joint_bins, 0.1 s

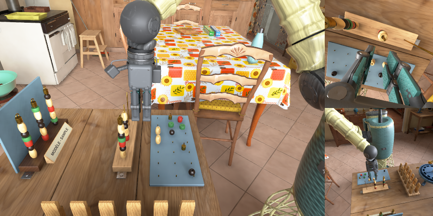R joints 154 33 27 120 -48 -58 49, 615 -209 112, 1 0 -100, -7 -100 0, 28. Torso joints 466. Camera 613 266 427, -10 -84 -54, -100 9 4

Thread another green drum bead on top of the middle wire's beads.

133 133 121 137 122 131 130 63 128
